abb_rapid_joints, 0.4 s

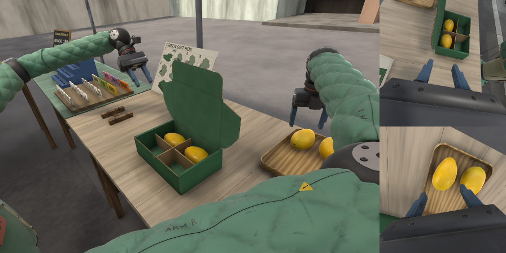R joints 104 31 -103 65 103 -90 -2, 991 -256 108, -1 0 -100, 57 -82 0, 80. L joints 100 68 -85 112 131 -71 -48, 681 271 216, 0 -70 -71, -100 1 0, 46. Torso joints 462. Base. Camera 298 -484 513, 53 66 -53, 76 -65 -5
T_ROB_R: MoveAbsJ [103.5,31.2,-102.6,64.5,102.8,-90.0,-2.4], vmax, fine, tool0;
T_ROB_R: g_MoveTo 79.8;
T_ROB_L: MoveAbsJ [100.4,68.3,-84.6,111.9,131.2,-70.7,-47.9], vmax, fine, tool0;
T_ROB_L: g_MoveTo 46.3;
Set_torso [462.3];
Set_base [0.0,0.0,0.0];

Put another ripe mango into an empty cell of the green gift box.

T_ROB_R: MoveAbsJ [101.7,26.3,-102.5,54.9,102.7,-89.8,-3.1], vmax, fine, tool0;
T_ROB_L: MoveAbsJ [100.6,68.3,-84.5,112.0,131.2,-70.7,-47.7], vmax, fine, tool0;
Set_torso [461.1];
